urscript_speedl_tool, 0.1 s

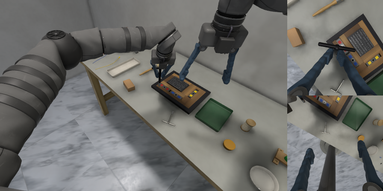R 196 307 351, 0 100 0, 99 0 -11, 124. L 85 473 566, 1 95 32, 100 0 -5, 10. Camera 1425, 0 75 66, 100 0 0

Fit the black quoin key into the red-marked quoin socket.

speedl(in_tool([0.000, 0.000, 0.000, 0.00, 0.00, 0.00]), a=5) # right
rq_move(0) # right
speedl(in_tool([0.019, 0.029, 0.007, -0.22, 0.49, 0.44]), a=5) # left
rq_move(255) # left
